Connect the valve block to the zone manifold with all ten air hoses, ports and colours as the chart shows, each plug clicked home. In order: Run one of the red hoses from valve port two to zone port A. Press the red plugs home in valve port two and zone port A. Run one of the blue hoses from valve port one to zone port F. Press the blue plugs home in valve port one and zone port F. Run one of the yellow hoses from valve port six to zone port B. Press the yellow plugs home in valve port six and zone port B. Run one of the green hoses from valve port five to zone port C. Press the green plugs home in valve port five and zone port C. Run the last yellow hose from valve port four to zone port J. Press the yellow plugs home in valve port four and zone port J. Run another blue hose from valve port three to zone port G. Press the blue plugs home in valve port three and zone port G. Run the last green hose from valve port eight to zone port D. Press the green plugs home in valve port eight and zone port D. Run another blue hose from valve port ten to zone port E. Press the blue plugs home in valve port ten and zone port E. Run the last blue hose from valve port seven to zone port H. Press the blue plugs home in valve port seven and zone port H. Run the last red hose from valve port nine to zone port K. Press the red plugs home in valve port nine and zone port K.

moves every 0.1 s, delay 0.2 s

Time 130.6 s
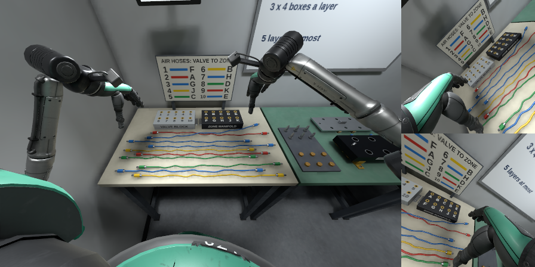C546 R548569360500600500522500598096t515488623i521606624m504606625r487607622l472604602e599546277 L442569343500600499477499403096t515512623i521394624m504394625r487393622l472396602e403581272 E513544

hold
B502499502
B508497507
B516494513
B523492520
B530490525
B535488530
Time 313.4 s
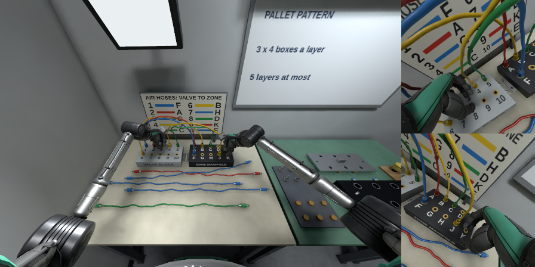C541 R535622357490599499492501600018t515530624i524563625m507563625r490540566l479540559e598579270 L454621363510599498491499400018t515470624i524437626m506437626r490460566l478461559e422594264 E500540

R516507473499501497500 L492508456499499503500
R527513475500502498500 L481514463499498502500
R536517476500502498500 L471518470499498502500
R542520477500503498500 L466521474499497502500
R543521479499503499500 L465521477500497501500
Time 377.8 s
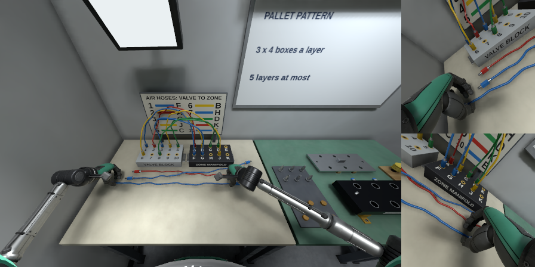C541 R537646334497600498501502600018t515530625i523564626m507564626r490540566l479539559e602586254 L401646335504600498500498400018t515470624i524437625m506437625r490460566l479461559e403592228 E500540

Ri501501500 L500504500
hold
R501506500i501501500 Li499500501m501499501
Lm501498501
Rt500504499i500498500m500498500 Lt500498501i500502501m500501501
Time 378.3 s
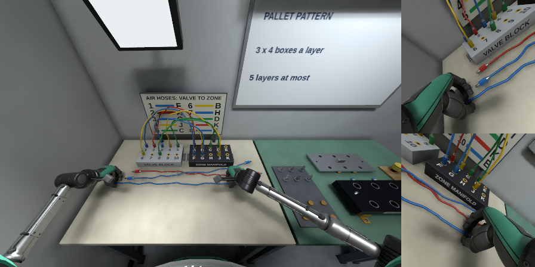C540 R537648334497600499501501600017t515530625i524563625m507562625r490540566l479539559e602586255 L401648336504600499499499400017t515470624i524437625m506438625r490460566l479461559e403592229 E500540

Rt500506500i500495500m500496500 Lt500496500i500505500m500504500
Lt500495500i500506500
Rt500505500i500495500m500496500 Lt500493499i500507499m500505500
Rt500506500i500494500m500496501 Lt500495500i500507499m500504500
Rt500506500i500495500m500496500 Lt500496500i500507499m500505500
Rt500506500i500494500m500495500 Lt500496500i500506500m500504500
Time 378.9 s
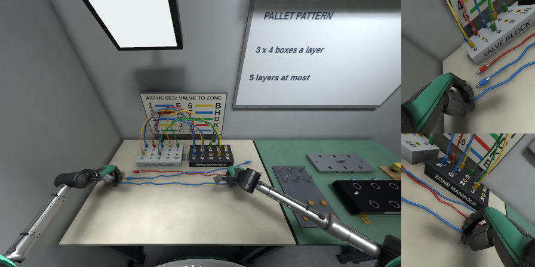C540 R537647334496600498501502600008t515535625i524558625m507558625r490540566l479539559e602586254 L401648336504600499500499400007t515464624i524442626m506442625r490460566l479461559e403592229 E500540

Rt500508499i499494499m500495500 Lt500496500i499506500m500505500
Rt500510499i499493499m500494500 Lt500499500i499507499m500505500
Rt500507498i499493498m500494499 Li499503499m500506500
Rt500506498m499493499 Lm500506499
Rt500511496i499495498m499496498 Lt500495498i499502499
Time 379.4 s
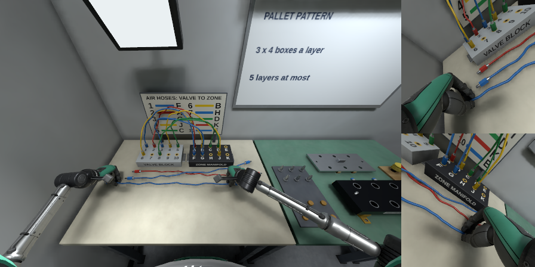C540 R537647334497600499501501600002t515536627i525552626m507553626r490540566l479539559e602586255 L401648336504600499499499400002t515465626i524449626m507447626r490460566l479461559e403592229 E500540

R500507498t500517495i498494498m499495497r500501498l500500498 L500505498499500500500t501489497i499504498m499503498
Rt501520495i497494498m499494497r500500497 Lt501485496i499506498m499504497r500500497l500500498
Rl501500497 Lt501483495i499506498m499505497l501500497
Rr500500497 L500505499r500500497
Rt501518494r500500497l501501498 Lr500500497l501499498
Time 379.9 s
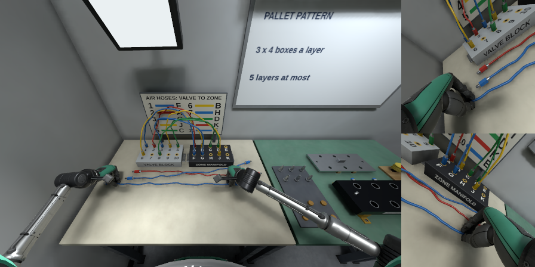C540 R537647334497600499501502600001t515536626i524551626m506553626r490540564l479539558e602586255 L401648336504600499499499400001t515466625i524450625m507448626r490460564l479461558e403592229 E500540

Rl500500498 Lr500500497l501500498
Rr500500497l500500498 Ll500500498
R501506499 Lr500500497l500500498
R501502499r500500497l500500498 L500500499
R501496500 L501495500r500499497l500499498
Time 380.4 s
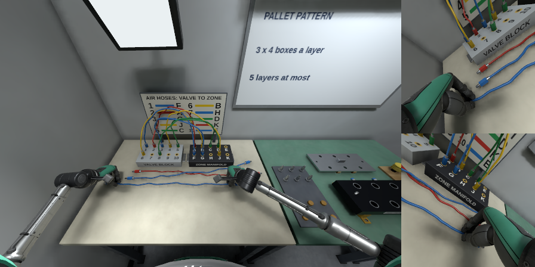C540 R537647334497600499501501600001t515536626i524552626m506553626r491540560l479539554e602586255 L401648336504600499499499400001t515465625i524450626m507448626r490460561l479460555e403592229 E500540

R501485504500500500500r499501498l500501498 L503484505l500499498
R503474511 L506473510
R508468520501500500500 L510467519r500499499l500499499
R512466529r500501499l500501499 L513467528501500501500l500499499
R515469537501500499500 L515469536
